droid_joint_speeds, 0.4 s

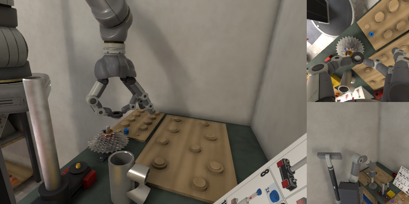R joints 55 8 22 134 -16 44 -47, 371 -206 125, 0 0 -100, 100 9 0, 30, tips 0 -29 158, 30 103 172, 0 25 160, -30 107 170. Torso joints 721. Camera 259 -678 320, 42 85 -31, 90 -44 4

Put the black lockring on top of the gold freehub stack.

[0.12, 0.03, -0.06, 0.16, 0.05, -0.25, -0.34, 0.90, 0.000, 0.000, 0.000, 0.000, -0.010, 0.002, 0.000, 0.000, 0.000, 0.000, -0.005, 0.002, 0.000]
